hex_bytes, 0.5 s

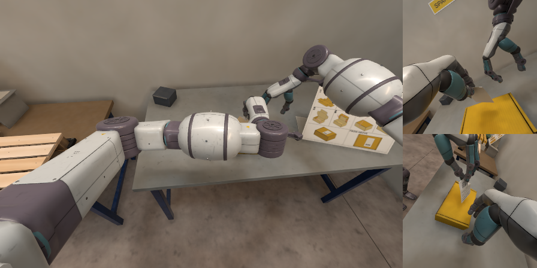R 342 499 575, 11 99 -6, -98 12 14, 61, tips 21 17 153, 30 98 155, 6 99 154. L 206 459 502, 2 82 57, 10 57 -82, 0, tips 22 -52 153, 30 -65 154, 6 -64 153. Base. Head 3 49. Camera 1497, 0 76 65, 100 0 0

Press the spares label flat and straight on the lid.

81B7F88BE80180481D7D180080080080080080080080080083189A95AAEF87F547FFF7FF7CE7E87F782F7EC7FD8117FA800800800800800
